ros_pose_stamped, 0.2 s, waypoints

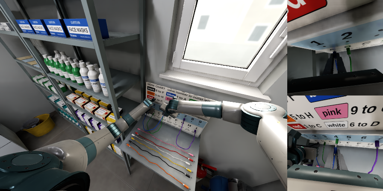R 717 74 1036, 46 22 -86, -12 -94 -31, 12. L 785 248 913, 43 13 -89, -13 -97 -21, 12. Base. Camera 137 33 1672, 73 29 -62, 37 -93 0
right_pose: {position: {x: 0.7168, y: 0.0743, z: 1.0357}, orientation: {x: -0.960, y: 0.096, z: -0.225, w: 0.137}}
right_gripper: {position: 0.0120}
left_pose: {position: {x: 0.7851, y: 0.2478, z: 0.9133}, orientation: {x: -0.969, y: 0.086, z: -0.216, w: 0.088}}
left_gripper: {position: 0.0125}
base: {forward: 0.0000, left: 0.0000, turn_left: 0.000}

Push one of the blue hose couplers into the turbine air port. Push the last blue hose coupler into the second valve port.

right_pose: {position: {x: 0.7170, y: 0.0743, z: 1.0354}, orientation: {x: -0.960, y: 0.096, z: -0.225, w: 0.137}}
right_gripper: {position: 0.0000}
left_pose: {position: {x: 0.7952, y: 0.2467, z: 0.9141}, orientation: {x: -0.968, y: 0.086, z: -0.220, w: 0.088}}
left_gripper: {position: 0.0000}
